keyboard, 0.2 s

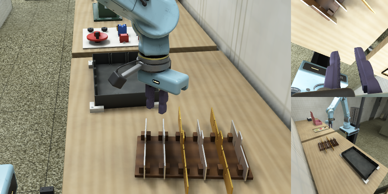R 18 405 685, 0 100 -1, 77 0 -63, 22. Base. Camera 635, 0 49 87, 100 -1 0

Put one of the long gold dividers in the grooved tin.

> d16 f15 w19 q8
